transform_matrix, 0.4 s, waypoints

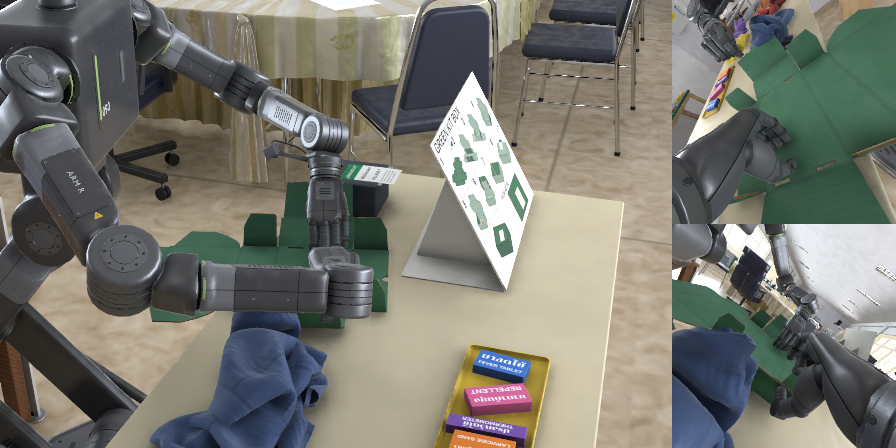R 450 -177 81, -12 48 -87, -22 84 49, 28, tips 15 17 107, 16 78 108, 6 43 74, -10 40 66, -22 39 60. L 411 80 18, 0 -1 -100, -15 99 0, 26, tips 15 -26 124, 21 -68 126, 4 -67 125, -12 -68 122, -28 -69 110. Base. Camera 624 -1454 869, -10 88 -46, 99 12 0
right matrix: -0.968 -0.220 -0.123 0.450 -0.252 0.842 0.477 -0.177 -0.001 0.493 -0.870 0.081; gripper: 0.028; thumb: 0.015 0.017 0.107; index: 0.016 0.078 0.108; middle: 0.006 0.043 0.074; ring: -0.010 0.040 0.066; little: -0.022 0.039 0.060
left matrix: -0.989 -0.150 -0.004 0.411 -0.150 0.989 -0.005 0.080 0.004 -0.005 -1.000 0.018; gripper: 0.026; thumb: 0.015 -0.026 0.124; index: 0.021 -0.068 0.126; middle: 0.004 -0.067 0.125; ring: -0.012 -0.068 0.122; little: -0.028 -0.069 0.110
base: 0.000 0.000 0.000

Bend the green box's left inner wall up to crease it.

right matrix: -0.967 -0.223 -0.123 0.448 -0.255 0.849 0.463 -0.117 0.001 0.479 -0.878 0.121; thumb: 0.016 0.016 0.107; little: -0.021 0.039 0.060
left matrix: -0.988 -0.155 0.002 0.409 -0.155 0.988 0.006 0.082 -0.003 0.006 -1.000 0.009; thumb: 0.014 -0.028 0.124; index: 0.020 -0.071 0.126; middle: 0.004 -0.067 0.126; little: -0.028 -0.070 0.109
